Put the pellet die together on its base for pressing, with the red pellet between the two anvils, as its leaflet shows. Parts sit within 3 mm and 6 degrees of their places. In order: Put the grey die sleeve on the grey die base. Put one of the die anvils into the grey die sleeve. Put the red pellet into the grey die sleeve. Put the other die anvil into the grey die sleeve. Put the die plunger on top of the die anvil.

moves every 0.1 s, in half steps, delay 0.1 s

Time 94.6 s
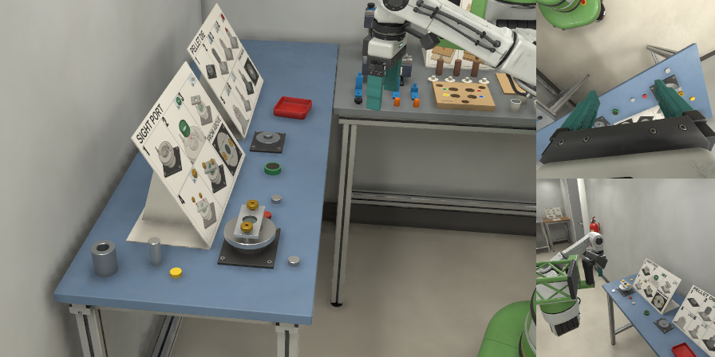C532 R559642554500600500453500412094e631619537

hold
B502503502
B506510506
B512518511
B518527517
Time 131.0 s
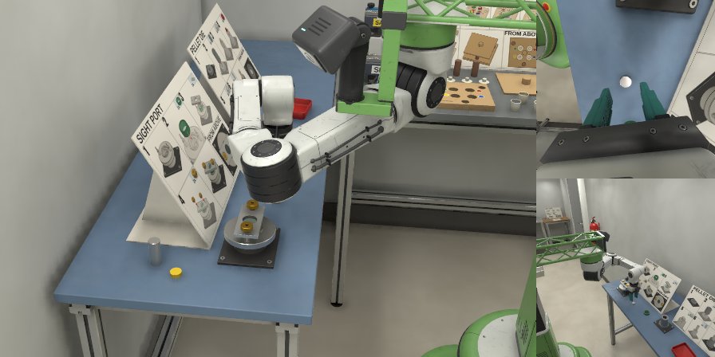C532 R506711583500600500401500488048e502652500

hold
hold
hold
R500522500500500500490
R500542500
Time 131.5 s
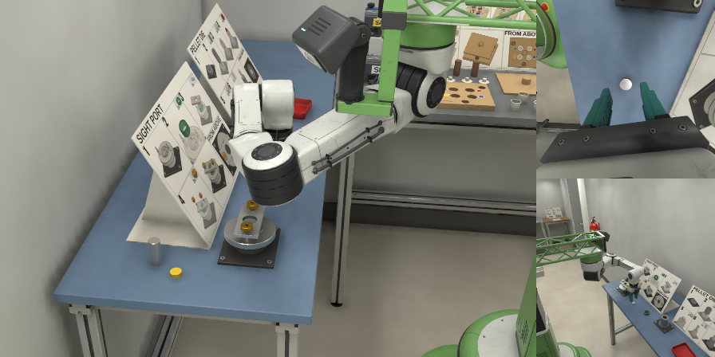C532 R506712583500600500401500487048e502653500

R500544500
R500532500
R500518500
hold
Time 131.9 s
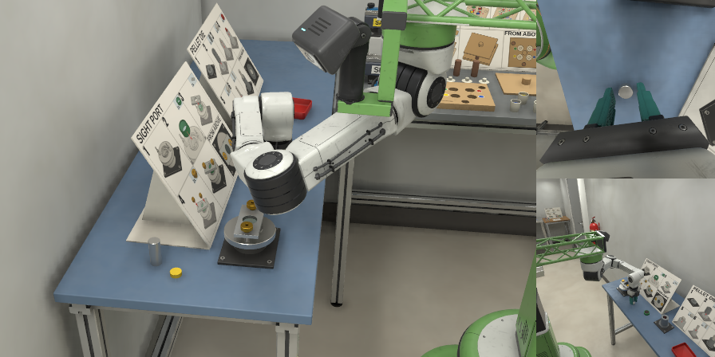C532 R506720583500600500401500487038e504658500

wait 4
R500500500500500500462
hold
hold
hold
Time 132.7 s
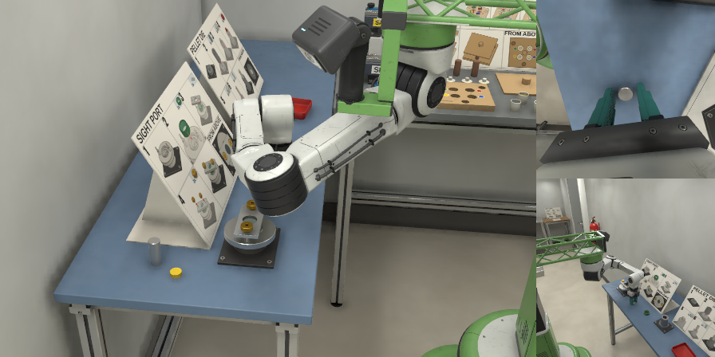C532 R506721583500600500401500487038e504658500

hold
hold
hold
hold
R500478500
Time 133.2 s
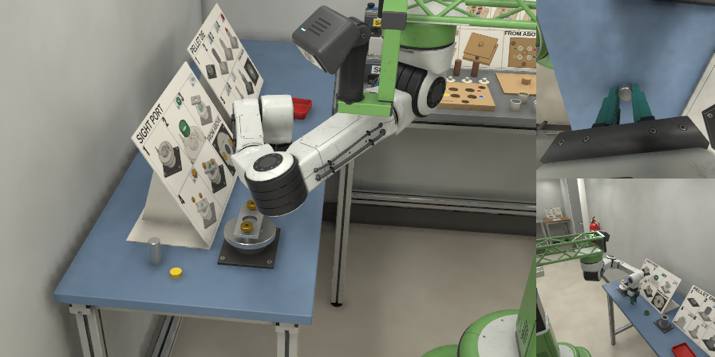C532 R506721583500600500401500487023e504658500

R500452504
R500422515500502500500
R499406530e462446535
R497410556498504499500e444444565
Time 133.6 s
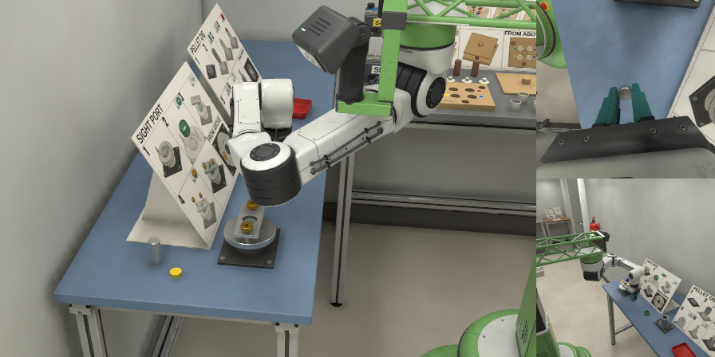C532 R506710585500600500401500488023e502654501

R496428582498506499500e435454594
R496452601500506500500
R497472608502506501500
R494486614500506500500
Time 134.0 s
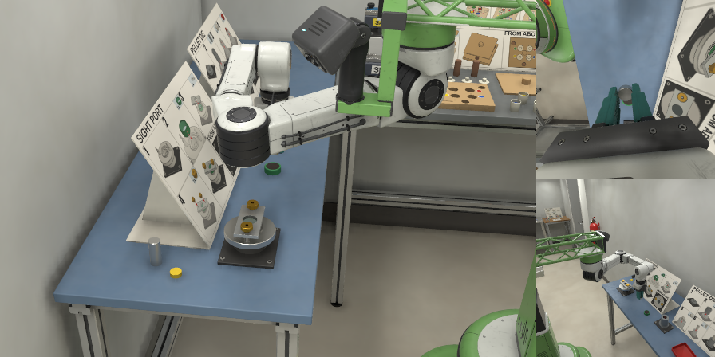C532 R505696602500600500400500492023e489644519

R494492616500504500500
R495496617502504501500e477490615
R496496615502506501500e485486614
R494496614502506501500
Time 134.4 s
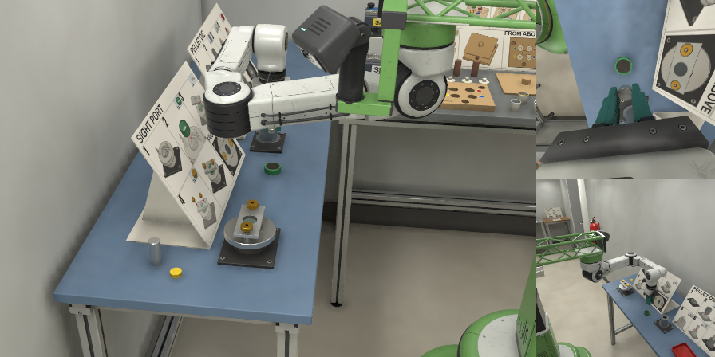C532 R503695626500600499400500495023e481643545

R494496614502506501500
R495498608502504501500
R496504597502504501500e511496591
R494516566e510500560
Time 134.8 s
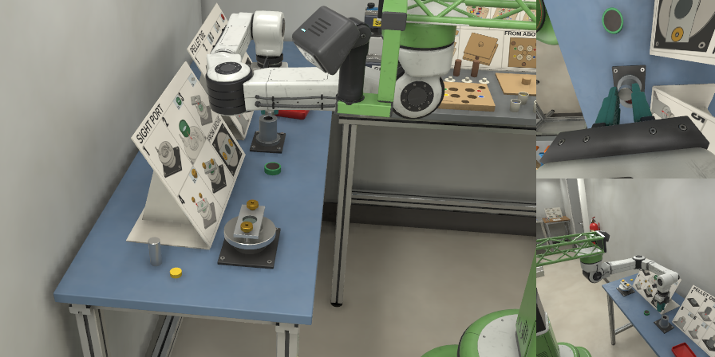C532 R502694650501600499400501499023e481642568

R496522533
R497516512
hold
hold
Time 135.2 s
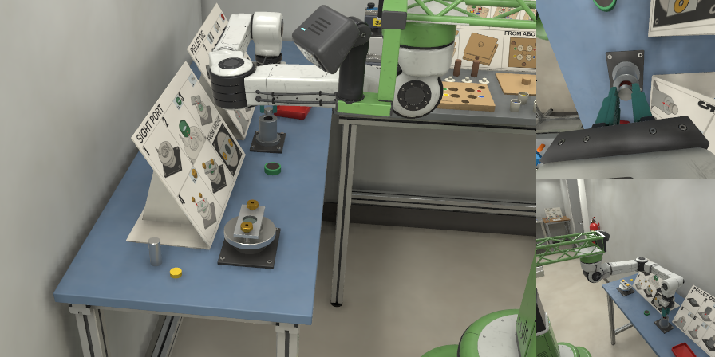C532 R502697657500600500400500500023e483643576

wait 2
R500510500
R498522499
R498522499
R500516500
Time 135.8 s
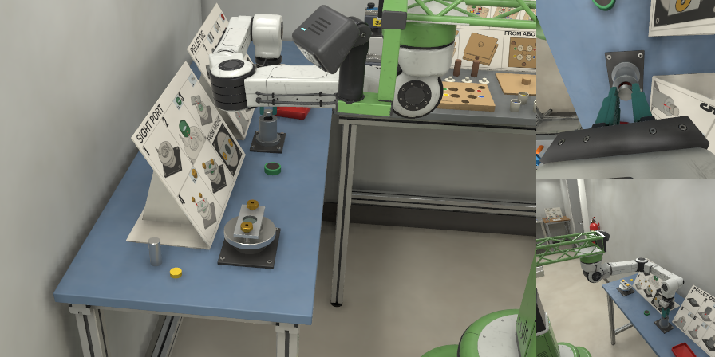C532 R502700657500600500400500500023e483644576

R502510501
R500508500
R500506500
hold
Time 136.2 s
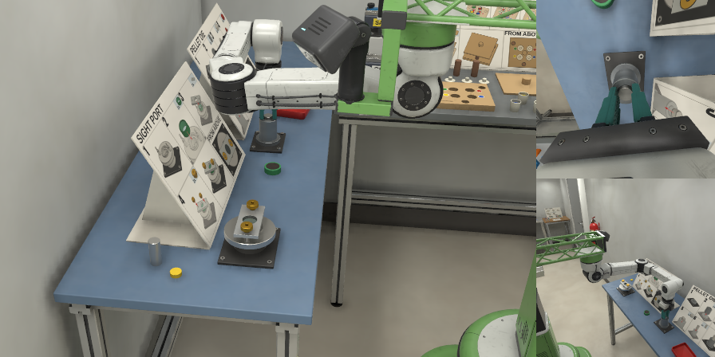C532 R502703657500600500400500500023e483646576

hold
hold
R500500500500500500511
hold
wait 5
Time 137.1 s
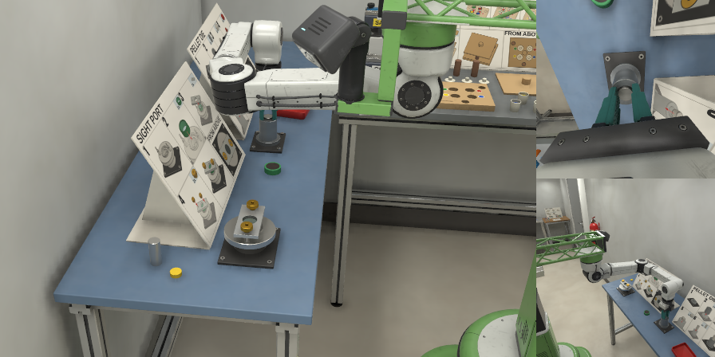C532 R502703657500600500400500500025e483646576

hold
hold
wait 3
R498480495
R497462483500500500514
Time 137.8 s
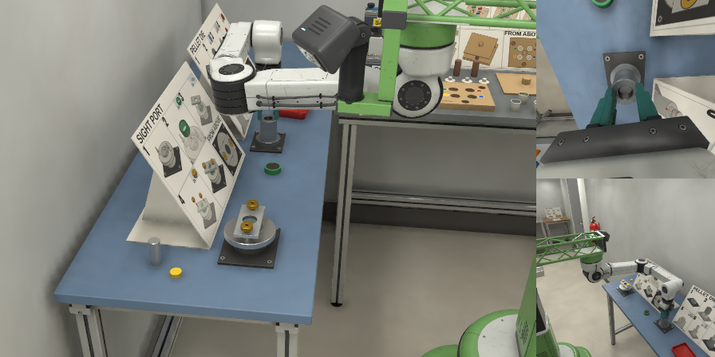C532 R501703657500600500400500500034e483646576

R487454452e489472456
R477460419e486478419
R471472399500502500500e489484398
R471482395
